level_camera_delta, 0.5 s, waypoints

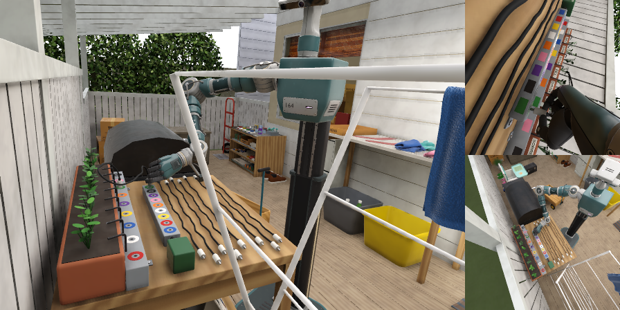R -293 360 981, -91 42 2, -3 -2 -100, 0, tips 16 38 105, 18 60 107, 7 45 62, -10 43 56, -22 42 51. Base. Camera 421, 2 25 97, 100 -6 0

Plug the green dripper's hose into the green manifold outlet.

R502508502500500500500t504517490i503485491m500500500r500499500l501499501 B500500500
